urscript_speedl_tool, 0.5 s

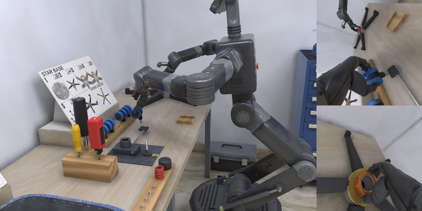R 28 522 1946, 0 100 1, -45 -1 89, 67, tips 9 6 124, 25 85 126, 7 90 125, -10 43 56, -22 42 51. L -118 462 1335, -44 89 11, -24 0 -97, 41, tips 16 -18 124, 24 -74 125, 6 -74 125, -10 -43 56, -22 -42 51. Base. Camera 591, -1 32 95, 100 4 0

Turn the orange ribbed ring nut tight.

speedl(in_tool([-0.001, -0.002, 0.001, 0.00, 0.00, -0.14]), a=5) # right
rq_move(123) # right
set_thumb([0.009, 0.005, -0.001]) # right
set_index([-0.002, -0.004, -0.002]) # right
set_middle([0.000, 0.000, 0.000]) # right
set_ring([0.000, 0.000, 0.000]) # right
set_little([0.000, 0.000, 0.000]) # right
speedl(in_tool([0.001, -0.001, -0.002, 0.00, 0.00, 0.00]), a=5) # left
rq_move(187) # left
set_thumb([0.000, 0.000, 0.000]) # left
set_index([0.000, 0.000, 0.000]) # left
set_middle([0.000, 0.000, 0.000]) # left
set_ring([0.000, 0.000, 0.000]) # left
set_little([0.000, 0.000, 0.000]) # left
set_base([0.000, 0.000, -0.002])
